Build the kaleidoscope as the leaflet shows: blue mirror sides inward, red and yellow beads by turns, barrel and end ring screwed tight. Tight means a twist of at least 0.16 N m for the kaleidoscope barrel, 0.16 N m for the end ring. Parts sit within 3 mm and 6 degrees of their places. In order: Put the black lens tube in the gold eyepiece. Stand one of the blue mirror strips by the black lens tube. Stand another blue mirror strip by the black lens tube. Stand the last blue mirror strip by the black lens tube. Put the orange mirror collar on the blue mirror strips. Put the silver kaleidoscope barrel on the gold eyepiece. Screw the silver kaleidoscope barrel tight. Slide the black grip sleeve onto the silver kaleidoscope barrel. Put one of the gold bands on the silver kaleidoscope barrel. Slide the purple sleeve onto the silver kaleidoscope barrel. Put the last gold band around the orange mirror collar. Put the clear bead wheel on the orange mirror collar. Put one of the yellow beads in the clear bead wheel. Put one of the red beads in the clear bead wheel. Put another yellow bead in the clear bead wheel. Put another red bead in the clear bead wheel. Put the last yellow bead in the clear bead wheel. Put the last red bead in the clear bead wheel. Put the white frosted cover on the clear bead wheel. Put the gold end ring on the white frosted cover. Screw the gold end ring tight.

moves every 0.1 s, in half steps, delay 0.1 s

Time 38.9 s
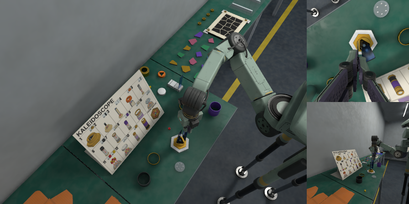C559 R534730354500600500408500460001e583681429

R492504499500500498500
R494506496
R496508498
R498510500
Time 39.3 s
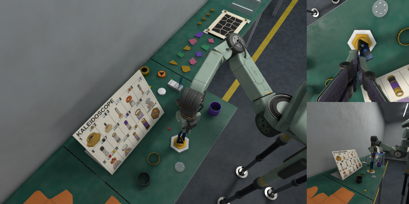C559 R532731354501600500408501460001e582681428

R500510500
R500512500
R500510500
R500510500
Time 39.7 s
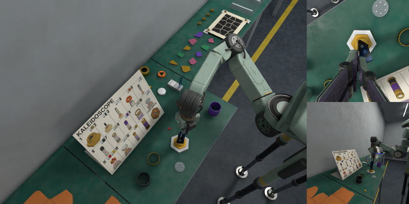C559 R532733354501600500408501460001e581682429

R500510500
R500510500
R500510500
R500510500
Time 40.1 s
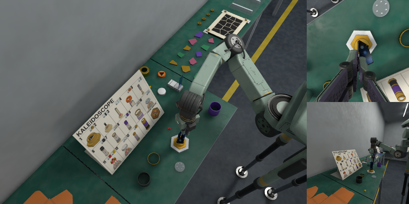C559 R532735354501600500408501460001e581683429

R500510500
hold
hold
hold
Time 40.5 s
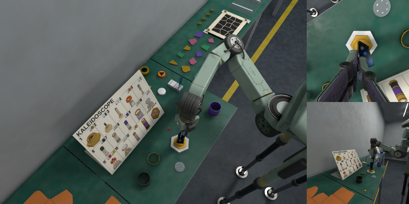C559 R532737354501600500408501460001e581684429

R500500500502500500510
hold
R500500500500500500503
hold
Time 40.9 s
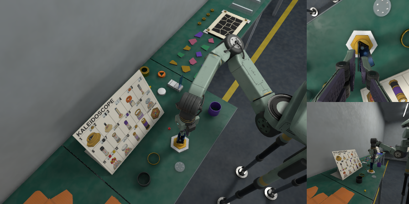C559 R532737354501600500408501460013e581683429

hold
hold
hold
hold
